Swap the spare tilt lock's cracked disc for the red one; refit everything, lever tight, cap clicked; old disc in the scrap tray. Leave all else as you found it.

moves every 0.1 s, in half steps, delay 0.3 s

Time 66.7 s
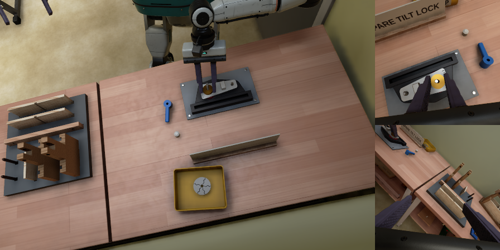C568 R343658414531554422429458443128e330690498 L490703357499591459400500502033e563646401

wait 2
L500484500
L498464501
L492442497
L482428495503500501497e480460487
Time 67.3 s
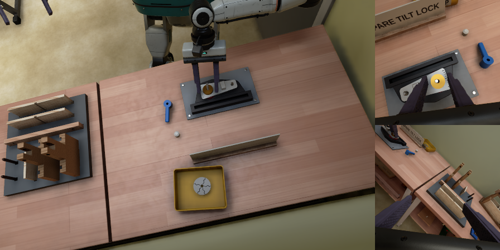C568 R343658414531554422429458443128e330690498 L490703357499591460400500502049e563646401

L459438494504500500500e459460471
L437462489506502499500
L421494485508502498500
L413514483507504501500
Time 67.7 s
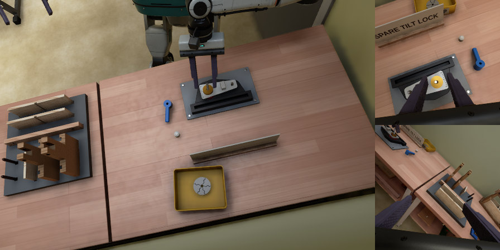C568 R343659414531554422429458443128e330690498 L488692357499592460400500502049e561640400

L413530483507504501500
L416538483506504499500
L422548487504502500500
L434552488505502502500
